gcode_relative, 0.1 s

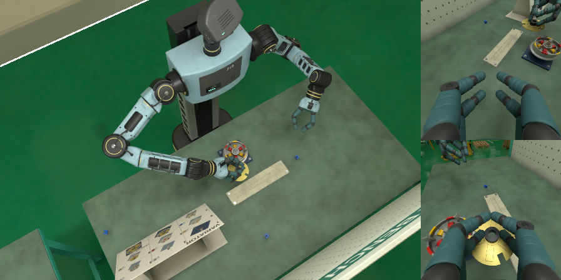R 430 -102 123, 28 80 -53, 95 -33 1, 0, tips 19 -7 130, 19 7 130, -19 22 131, -19 -18 132. L 416 222 138, 44 -63 -64, -82 -57 0, 17, tips 18 17 131, 19 -17 131, -19 -17 131, -19 16 131. Base. Camera 760 -418 1463, -35 19 -92, 52 85 -2

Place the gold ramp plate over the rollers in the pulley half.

T1 G91 G1 X-19.4 Y10.1 Z2.2 A0.1 B0.0 C5.8 S0.0
